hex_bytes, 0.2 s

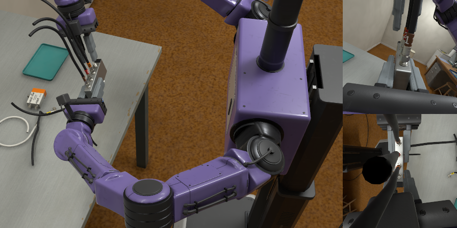R -189 875 898, 25 91 -32, -97 26 -2, 18. L -174 940 857, 15 0 99, 96 -26 -15, 24. Camera 2049, 3 78 63, 100 -4 0

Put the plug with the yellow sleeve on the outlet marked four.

6BA8BC70978E783892CED800800800800800800FEE
